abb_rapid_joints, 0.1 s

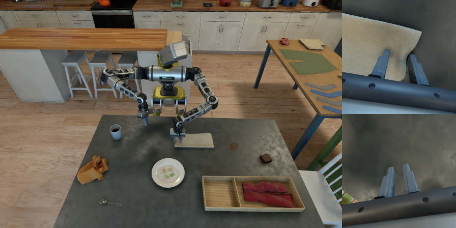R joints 118 41 -124 121 -88 58 16, 405 -138 141, 18 11 -98, 85 -51 10, 17. L joints 76 27 -96 87 78 -78 64, 463 97 13, 0 0 -100, 1 -100 0, 36. Torso joints 360. Base. Camera 1451 109 1210, -73 -4 -68, -5 100 -1
T_ROB_R: MoveAbsJ [117.7,41.4,-124.1,120.8,-88.2,58.2,15.5], vmax, fine, tool0;
T_ROB_R: g_MoveTo 16.9;
T_ROB_L: MoveAbsJ [76.2,26.6,-95.6,87.4,77.8,-78.0,63.6], vmax, fine, tool0;
T_ROB_L: g_MoveTo 35.7;
Set_torso [359.9];
Set_base [0.0,0.0,0.0];

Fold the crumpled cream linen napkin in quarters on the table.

T_ROB_R: MoveAbsJ [117.7,41.3,-124.1,120.7,-88.1,58.2,15.5], vmax, fine, tool0;
T_ROB_L: MoveAbsJ [75.8,27.0,-95.8,87.6,77.5,-77.5,63.4], vmax, fine, tool0;
T_ROB_L: g_MoveTo 32.7;
